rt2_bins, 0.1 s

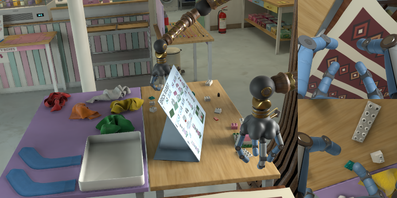R 707 -266 69, -1 1 -100, 95 30 -1, 42, tips 0 -31 163, 146 0 158, 0 31 163, -146 0 158. L 449 692 160, 0 0 -100, -99 15 0, 60, tips 0 40 179, 40 0 179, 0 -40 179, -40 0 179. Base. Camera 858 1739 909, -2 -91 -41, -99 6 -8

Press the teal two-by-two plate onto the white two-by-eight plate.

0 142 122 123 128 129 127 200 128 128 128 128 128 128 128 128 128 128 128 128 128 128 128 128 128 128 176 128 128 128 128 128 128 128 128 128 128 128 128 128 128 128
